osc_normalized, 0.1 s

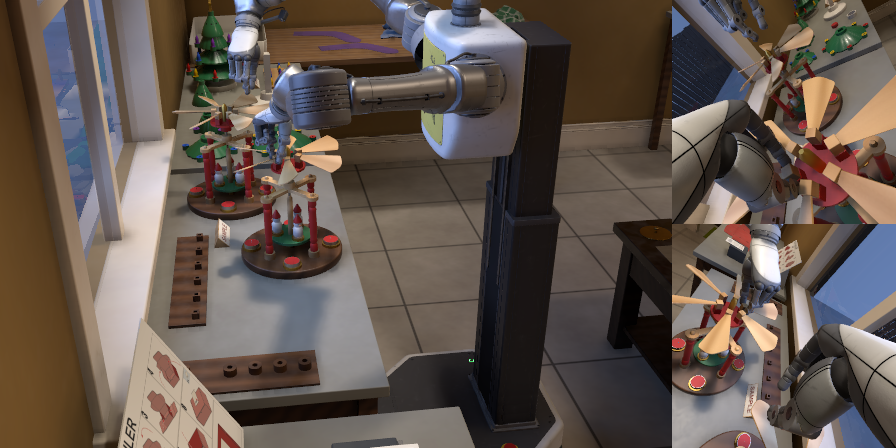R 544 -259 371, 0 0 -100, 35 94 0, 10, tips 16 32 134, 17 69 136, 7 47 80, -11 44 71. L 494 -13 277, 4 -2 -100, -49 87 -3, 8, tips 16 -34 134, 18 -67 136, 7 -49 68, -11 -47 60. Base. Camera 543 1747 1015, -9 -88 -47, -99 12 -2

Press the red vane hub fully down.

[0.000, 0.000, 0.000, 0.000, 0.000, 0.000, 0.81, 0.000, 0.000, 0.000, 0.000, 0.000, 0.000, 0.000, 0.000, 0.000, 0.000, 0.000, 0.000, -0.002, 0.002, 0.028, 0.000, 0.000, 0.000, 0.82, 0.000, 0.000, 0.000, 0.000, 0.000, 0.000, 0.000, 0.013, 0.031, 0.000, 0.006, 0.012, 0.000, 0.000, 0.000]
